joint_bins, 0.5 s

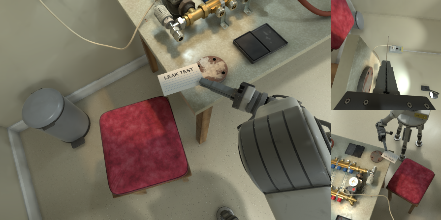R joints -1 57 -38 115 -46 -102 121, 594 -87 827, 86 51 -4, 4 2 100, 1. Torso joints 121. Camera 340 107 1383, 39 -9 -92, -48 -87 -12

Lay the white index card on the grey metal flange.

169 142 126 84 100 133 145 0 129
